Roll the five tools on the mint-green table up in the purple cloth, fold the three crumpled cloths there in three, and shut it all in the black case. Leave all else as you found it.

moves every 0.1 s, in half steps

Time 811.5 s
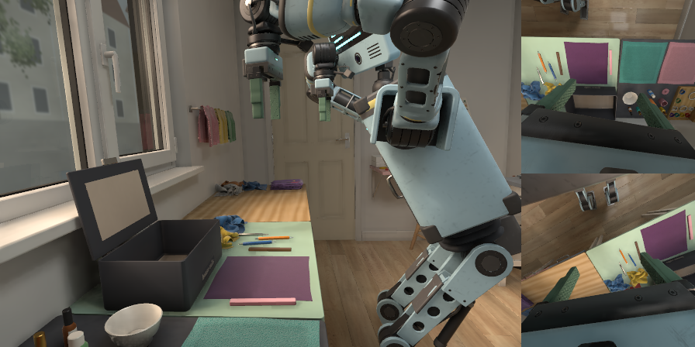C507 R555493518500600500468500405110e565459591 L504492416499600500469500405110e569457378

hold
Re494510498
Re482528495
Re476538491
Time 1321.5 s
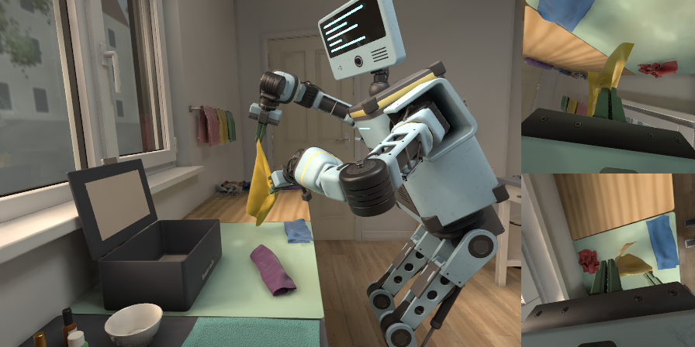C507 R497508544471591531594533490002e549463595 L506552521453551572416500445003e554530407

hold
L498504502
L496498506
L494490510
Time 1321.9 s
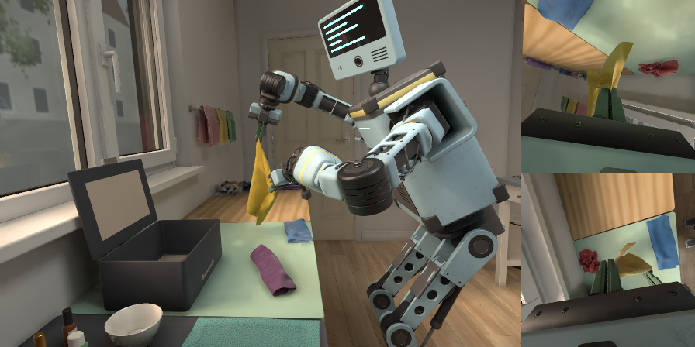C507 R497508544471591531594534489002e549463595 L506551522453552571416500445003e553530408

L494486510498500498511
L496490508
L498496504498500500523
L500498500
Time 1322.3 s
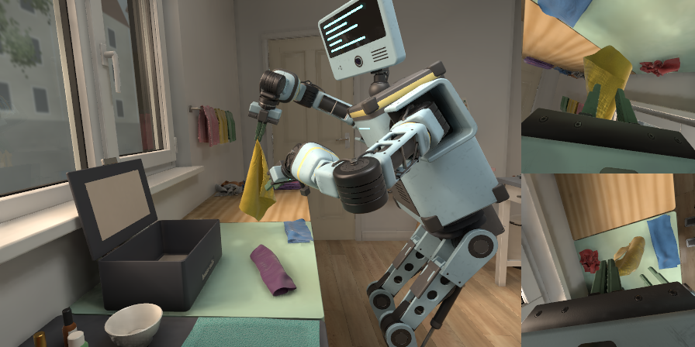C507 R497507545470591530593534489002e549463596 L505549523453552571416500445030e551529410

L504498494500498502507
L507498486
L511498480502498502505
L513496474502498502500
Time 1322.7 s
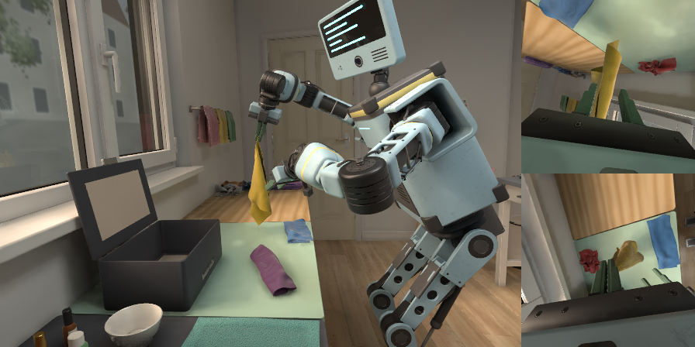C507 R497507545470591530593534489002e549463596 L507549521452551571417499444040e553529407

L515494469502496502505
L515494471
L515496473502498500500
L515500477504496502500
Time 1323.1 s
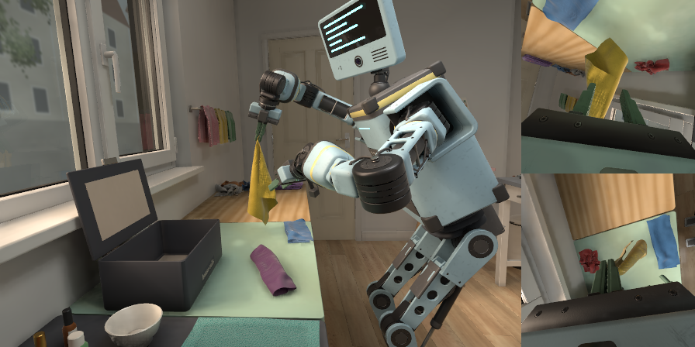C507 R497507545470591530593534489002e549463596 L510548514449549571419499442045e559527402

L515506481504496504500
L515512485504496504500
L513516485504496502500
L514520487504496502500
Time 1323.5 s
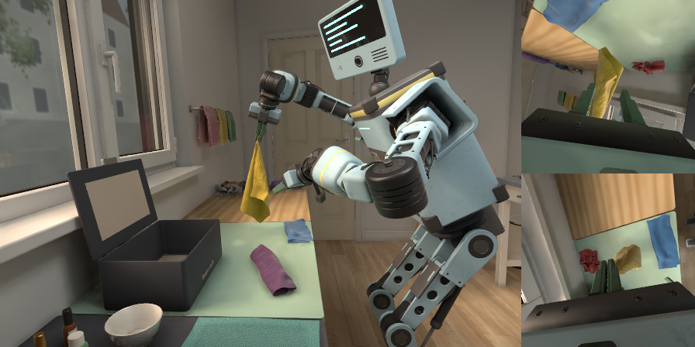C507 R497507544470591530593534489002e549463596 L514551510446546570420500439045e564529398

L512520490502496502500
L508516494502496502500
L504512498
L502506500
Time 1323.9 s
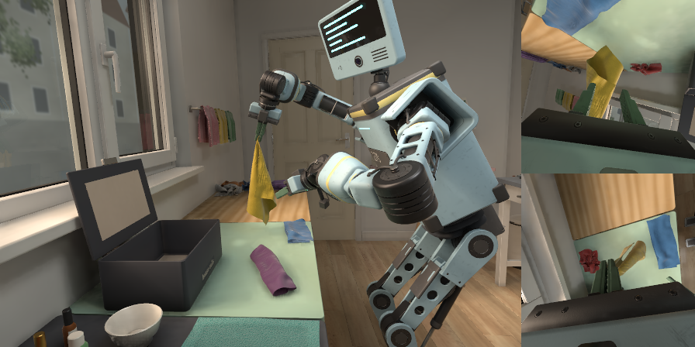C507 R497507545470591530593534489002e549463596 L515554509444545570422499438045e568531397

hold
hold
hold
hold
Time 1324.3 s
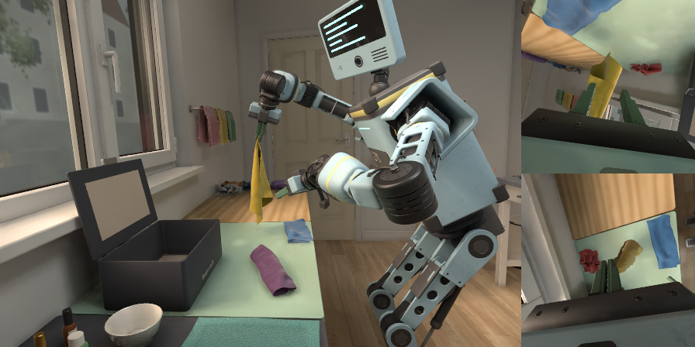C507 R497507544470591530593534489002e549463596 L515554509444545570422499438045e568531397

hold
hold
hold
hold
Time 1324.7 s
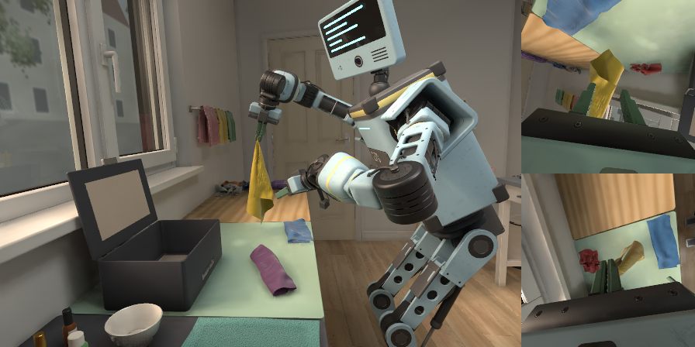C507 R497507544470591530593534489002e549463596 L515554509444545570422499438045e568531397

hold
hold
hold
hold
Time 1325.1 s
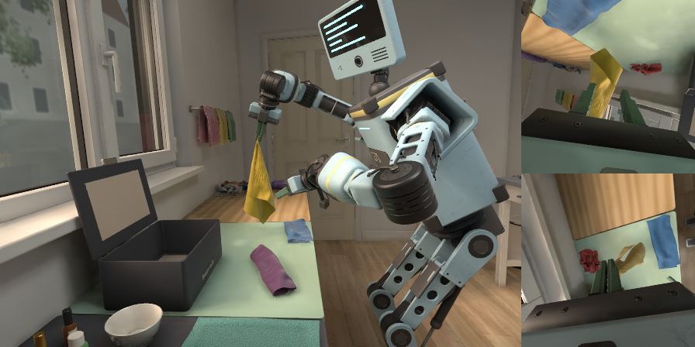C507 R497507544470591530593534489002e549463596 L515554509444545570422499438045e568531397

hold
hold
hold
hold
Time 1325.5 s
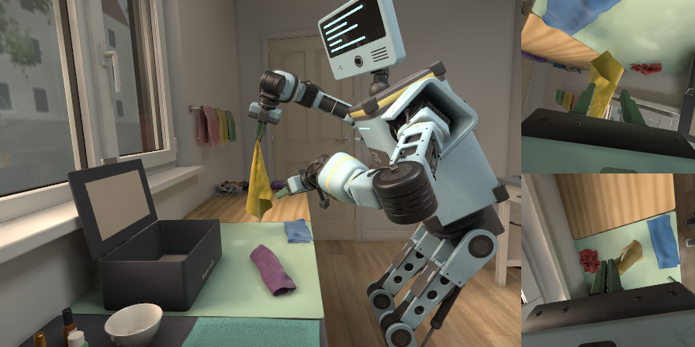C507 R497507544470591530593534489002e549463596 L515554509444545570422499438045e568531397

hold
hold
hold
hold
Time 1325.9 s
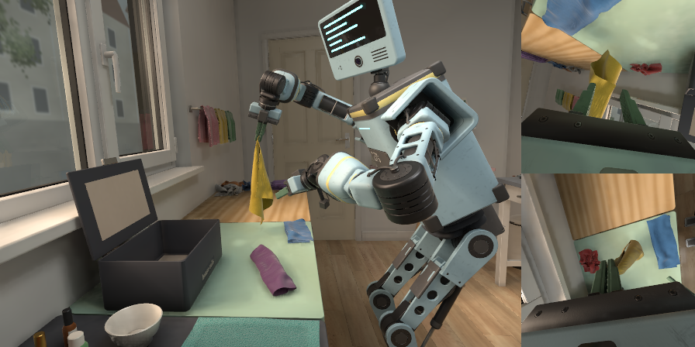C507 R497507544470591530593534489002e549463596 L515554509444545570422499438045e568531397

hold
hold
hold
hold
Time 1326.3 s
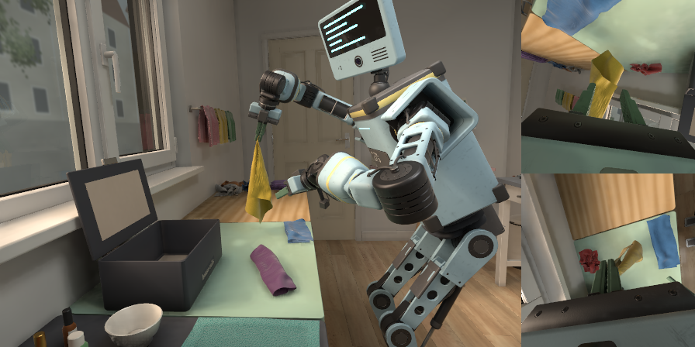C507 R497507544470591530593534489002e549463596 L515554509444545570422499438045e568531397

hold
hold
hold
hold
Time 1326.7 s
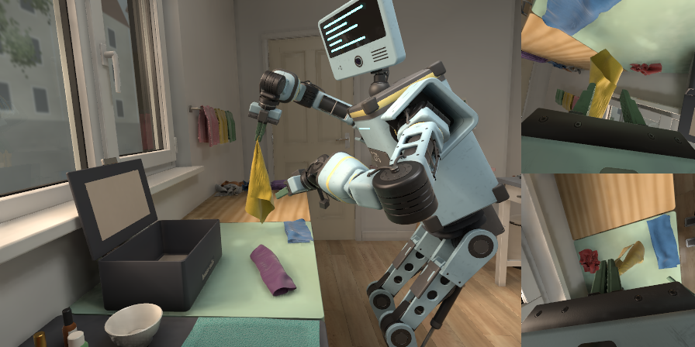C507 R497507544470591530593534489002e549463596 L515554509444545570422499438045e568531397

hold
hold
hold
hold
